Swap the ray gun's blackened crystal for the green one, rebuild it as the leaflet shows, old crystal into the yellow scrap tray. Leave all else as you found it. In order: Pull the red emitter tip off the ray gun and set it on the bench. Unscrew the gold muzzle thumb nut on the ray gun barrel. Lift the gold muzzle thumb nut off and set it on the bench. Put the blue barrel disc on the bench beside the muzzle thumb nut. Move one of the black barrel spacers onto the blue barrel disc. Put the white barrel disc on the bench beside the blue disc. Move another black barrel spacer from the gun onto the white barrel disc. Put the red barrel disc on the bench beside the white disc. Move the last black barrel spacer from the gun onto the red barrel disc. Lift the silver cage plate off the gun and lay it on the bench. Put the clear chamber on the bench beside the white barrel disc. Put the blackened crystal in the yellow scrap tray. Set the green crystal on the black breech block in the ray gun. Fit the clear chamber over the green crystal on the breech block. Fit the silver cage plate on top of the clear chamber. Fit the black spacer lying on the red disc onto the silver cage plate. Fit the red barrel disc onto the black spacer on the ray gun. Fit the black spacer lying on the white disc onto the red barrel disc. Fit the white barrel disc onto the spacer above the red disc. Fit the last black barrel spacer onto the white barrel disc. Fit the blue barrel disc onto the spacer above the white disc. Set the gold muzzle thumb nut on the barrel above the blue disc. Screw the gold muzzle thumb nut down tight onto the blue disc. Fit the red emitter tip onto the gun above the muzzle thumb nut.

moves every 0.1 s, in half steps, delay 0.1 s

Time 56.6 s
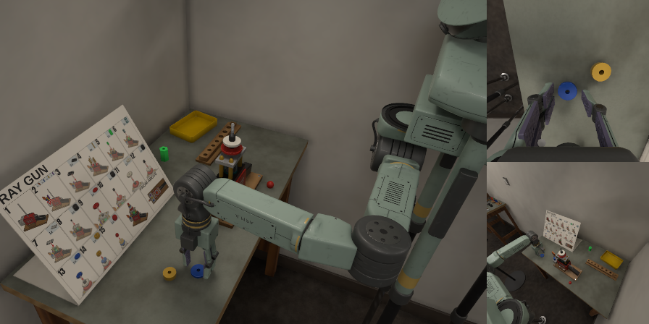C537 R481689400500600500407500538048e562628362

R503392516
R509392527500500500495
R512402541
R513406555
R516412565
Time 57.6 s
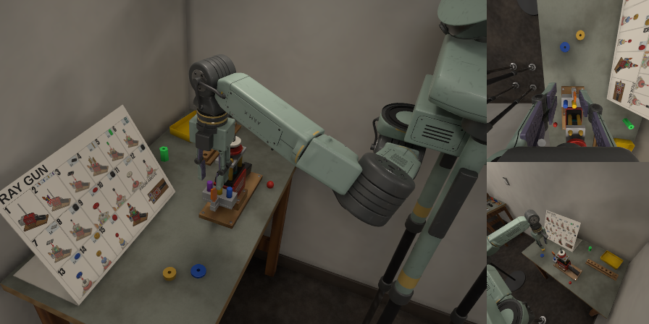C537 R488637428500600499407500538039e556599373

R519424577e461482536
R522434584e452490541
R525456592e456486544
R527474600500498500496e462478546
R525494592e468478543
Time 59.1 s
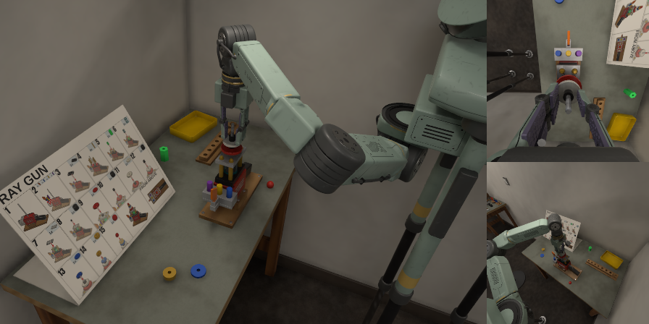C537 R498638464500600500407500537030e540598387

R500498500500500500482
hold
R500500500
hold
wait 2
R500482500
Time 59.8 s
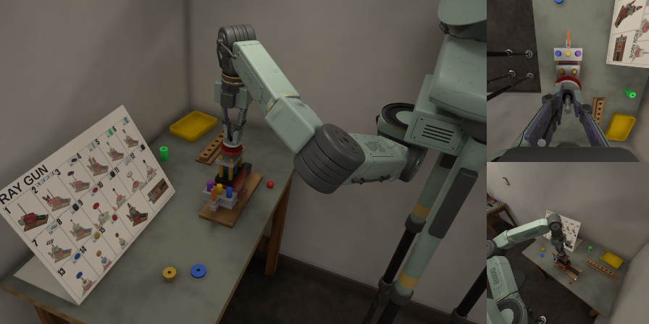C537 R498638464500600500407500537016e540598387

R500462500
R500436500
R500422498
R499432488
R494452474e506494499
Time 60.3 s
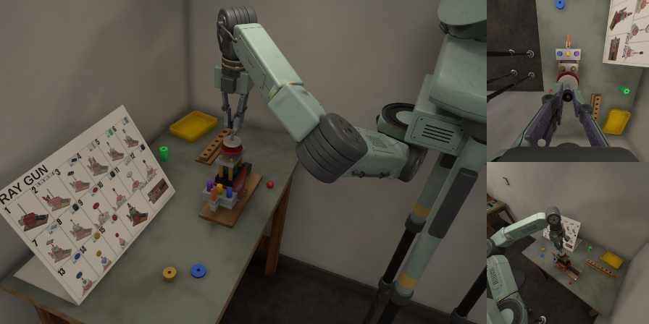C537 R498623463500600500407500537016e541592390

R485480449e508514481
R479496426
R476510410
R475522406e530526457
R476542410e538522456
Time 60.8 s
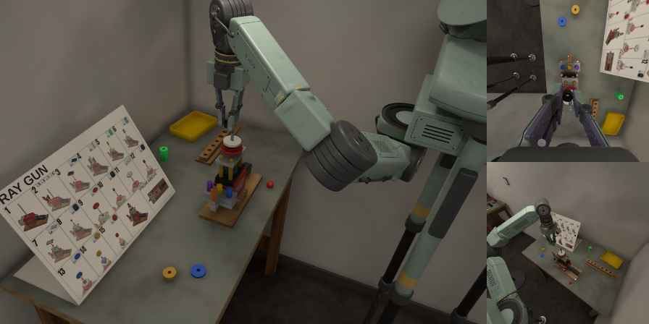C537 R493621446500600501407500537016e546597381

R478558418e538524458
R481568429e541514464
R484574435e537518466
R484578435e527534467
R484578437e521544470
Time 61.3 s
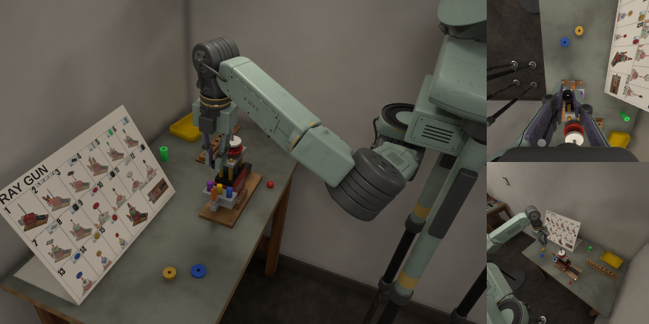C537 R488638426500600500407500537016e556604371

R482580435e521542472
R482576437e526516479
R484580437e526514481
R486582441
R487586449
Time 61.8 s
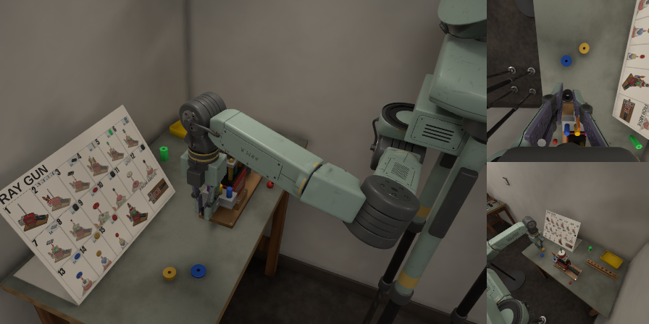C537 R483659409500600500407500537016e562612365

R488590459
R493594472
R497596484
R497580492
R500562498
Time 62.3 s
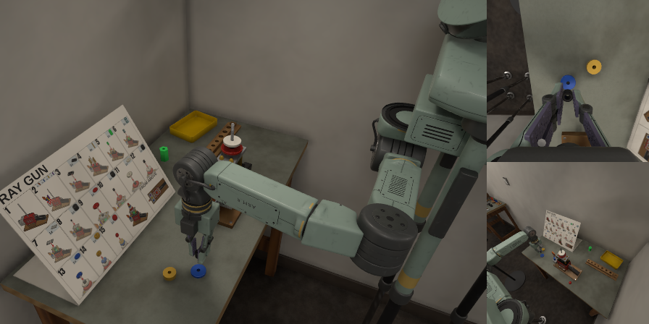C537 R481684400500600500407500537016e563625362

R500536500
R500518500
R500510500
R500506500500500500511
R500504500
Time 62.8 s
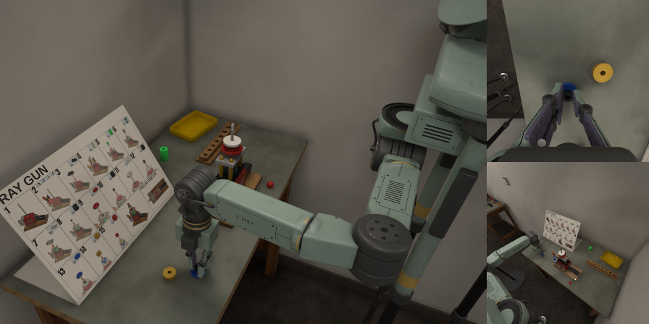C537 R481692400500600500407500537016e563628362

hold
hold
hold
hold
R500482500
R500460500500500500504
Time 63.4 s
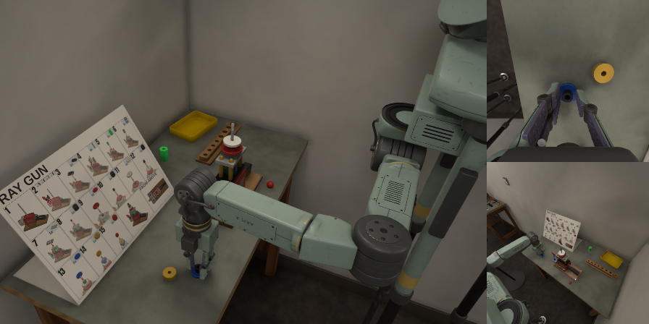C537 R481692400500600500407500537028e563627362

R500430502
R503410508500500500507
R506398520
R509396533500500498504
R512404547
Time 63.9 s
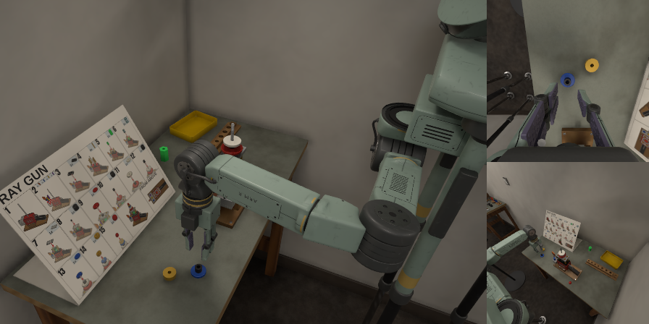C537 R482670403499600500407500537036e562615364

R514410559502500500505
R516412567
R519414571500500500505
R519420571
R519418571500500498504
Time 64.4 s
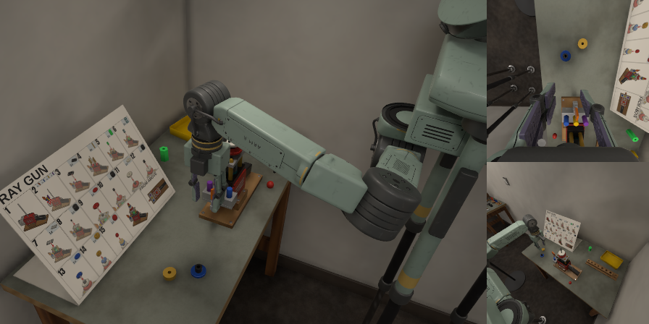C537 R486646420499600500407500537047e559602370

R518420569e471470533
R519420571500500500505e461488532
R519430577e455490536
R522442586500500500506e454486542
R525464594e456484544
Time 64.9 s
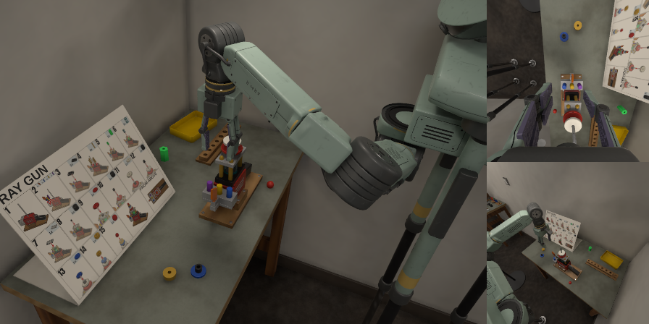C537 R491627437500600500407500537055e551597378

R525482600502500498504e462480546
R522500590
R519518571
R512546543
R506570520
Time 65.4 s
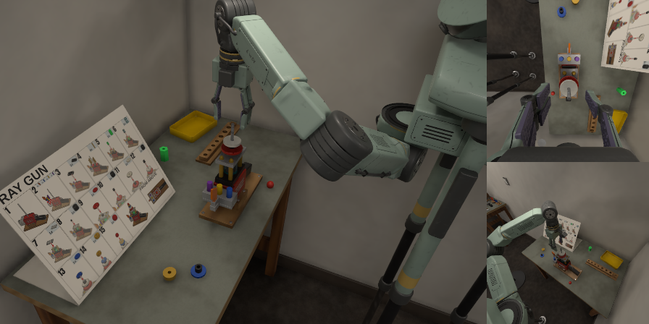C537 R497624462500600500407500537062e541593389

R501574506
R498562500500500502492
R500540500
R500522500
hold
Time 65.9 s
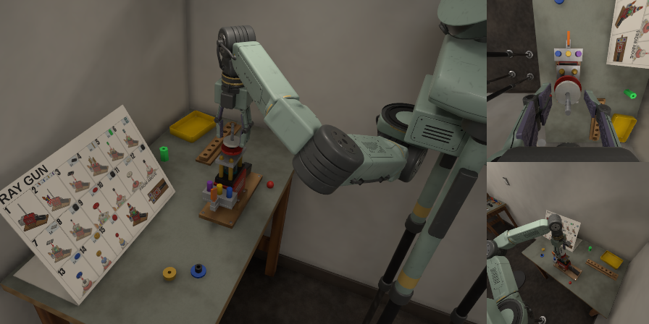C537 R498639464500600500407500537054e539599387

R500502500
R502500500502500500487
hold
hold
hold
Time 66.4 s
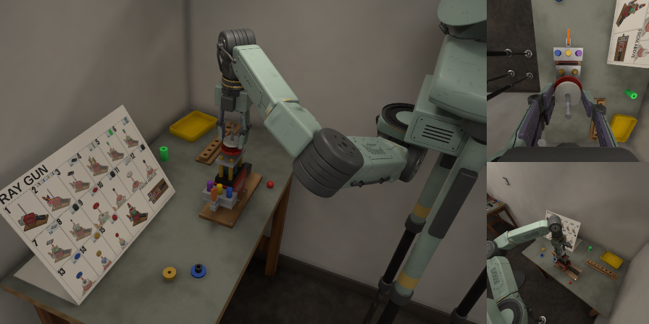C537 R498640464500600501407499537047e540600386

hold
hold
R500490498
R500478498
R500460500
R500444500
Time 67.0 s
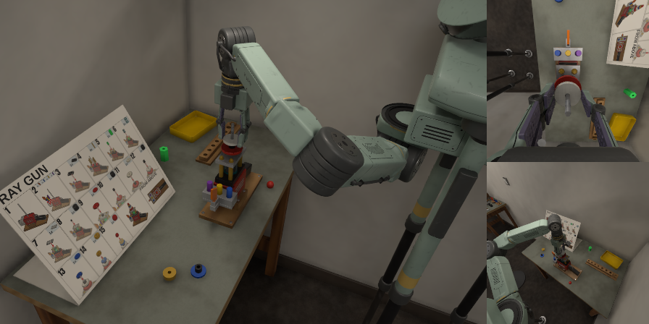C537 R498637464500600501407500537046e540598387

R500436500
R500436498
R493444489
R483460473
R467478449
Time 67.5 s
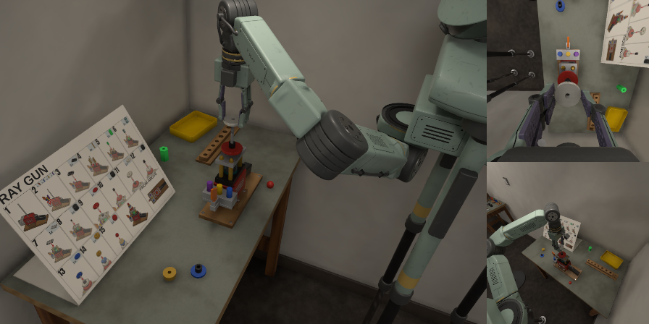C537 R497621462500600501407500537046e541592390

R453496428e512508481
R446518417
R444534415498500500500
R449558422
R458574436
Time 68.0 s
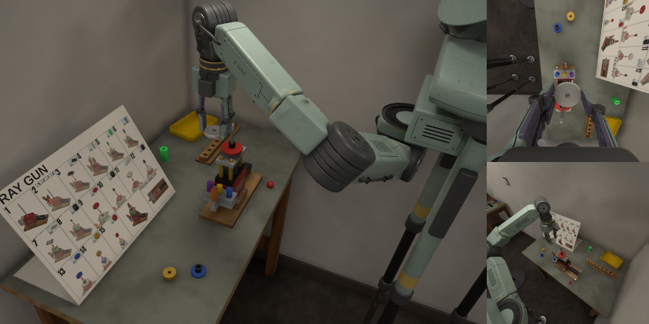C537 R484624442501600500407500537046e543599383

R462586441e513532471
R463588445e518518476
R465590443e512526479
R465588445
R467590451
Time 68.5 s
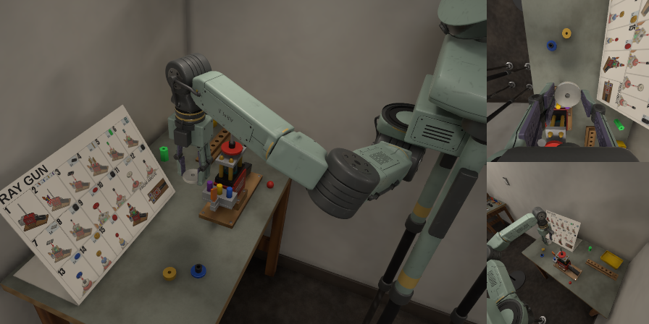C537 R473648426501600500407501537046e546608376

R470594455
R477600464
R484604475
R493606489
R498606496
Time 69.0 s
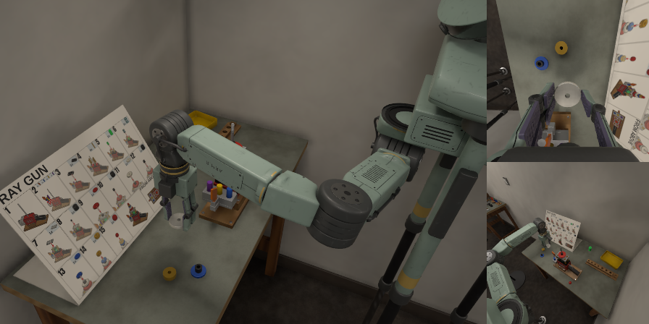C537 R467672417500600500407500537046e546619373

R500590500
R500566502
R502540502
R500520500
R500510500
